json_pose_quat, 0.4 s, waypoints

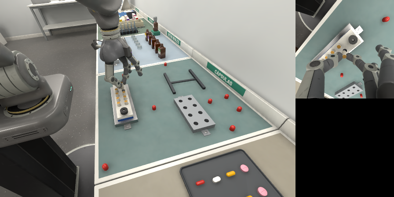R 378 39 83, 0 0 -100, 74 68 0, 7, tips 0 -18 175, 30 94 176, 0 13 178, -30 94 176. Base. Camera 361 -472 407, 18 74 -65, 96 -28 -6
{"arm": {"position": [0.378, 0.039, 0.083], "rotation": [0.001, 0.402, 0.916, -0.001], "gripper": 0.007, "thumb": [0.000, -0.018, 0.175], "index": [0.030, 0.094, 0.176], "middle": [0.000, 0.013, 0.178], "ring": [-0.030, 0.094, 0.176]}, "base": [0.000, 0.000, 0.000]}

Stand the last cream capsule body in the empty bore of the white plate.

{"arm": {"position": [0.379, 0.039, 0.082], "rotation": [0.000, 0.402, 0.916, 0.001], "gripper": 0.000, "thumb": [0.000, -0.010, 0.172], "middle": [0.000, 0.001, 0.172]}}
